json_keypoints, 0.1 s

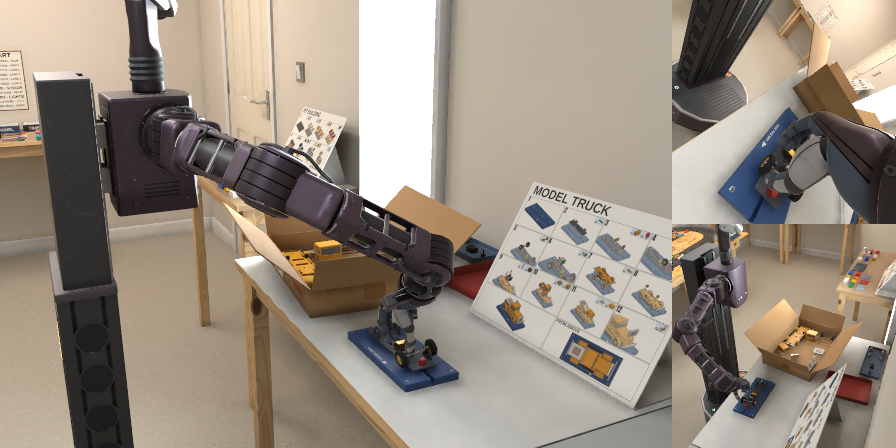R 357 -444 65, 13 1 -99, -8 100 0, 37, tips 12 14 104, 20 64 105, 6 65 105, -8 34 55, -18 33 50. Base. Camera -168 -1348 575, 40 87 -28, 91 -42 -1
{"arm": {"points": [340.7, -445.3, 183.6, 359.0, -472.8, 64.7, 354.3, -415.6, 64.6], "thumb": [12.3, 14.3, 104.2], "index": [19.7, 64.0, 105.3], "middle": [5.8, 64.6, 104.7], "ring": [-8.0, 34.4, 55.1], "little": [-18.2, 32.8, 49.8]}, "base": [0.0, 0.0, 0.000]}

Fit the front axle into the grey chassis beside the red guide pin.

{"arm": {"points": [343.5, -445.2, 195.7, 358.7, -473.9, 76.5, 356.4, -415.3, 76.6], "thumb": [12.3, 13.3, 104.2], "index": [19.6, 64.1, 105.3], "middle": [5.8, 64.5, 104.6], "ring": [-8.0, 33.9, 55.6], "little": [-18.2, 32.6, 49.0]}}
